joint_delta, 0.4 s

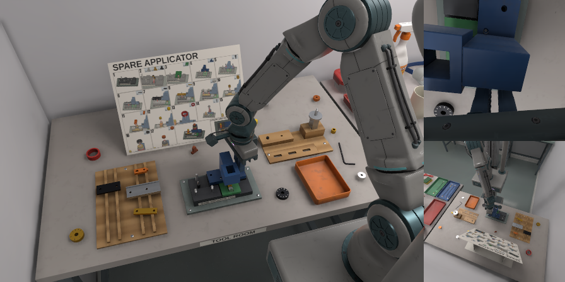R joints -9 37 22 119 -27 30 -50, 451 197 862, 0 0 -100, 98 19 0, 8. Torso joints 539. Base. Camera -194 429 1677, 68 -16 -72, -25 -97 -2

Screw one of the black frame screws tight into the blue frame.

R396485372498655480885492 B500500500
